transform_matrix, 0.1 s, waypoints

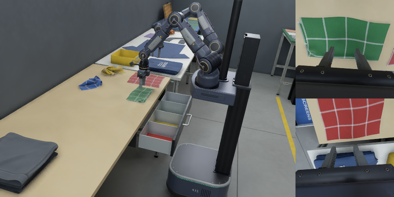R 530 -245 982, 0 -1 -100, 100 1 0, 41. L 501 153 873, 0 0 -100, -2 -100 0, 50. Base. Camera -50 1929 1633, 25 -87 -42, -95 -31 8
right matrix: -0.012 1.000 0.001 0.530 1.000 0.012 -0.005 -0.245 -0.005 0.001 -1.000 0.982; gripper: 0.041
left matrix: 1.000 -0.016 0.000 0.501 -0.016 -1.000 0.004 0.153 0.000 -0.004 -1.000 0.873; gripper: 0.050
base: 0.000 0.000 0.000

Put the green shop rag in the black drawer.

right matrix: -0.012 1.000 0.013 0.530 1.000 0.012 -0.005 -0.245 -0.005 0.013 -1.000 0.982
left matrix: 1.000 0.006 0.000 0.508 0.006 -1.000 0.002 0.151 0.000 -0.002 -1.000 0.825
base: -0.001 0.000 0.000
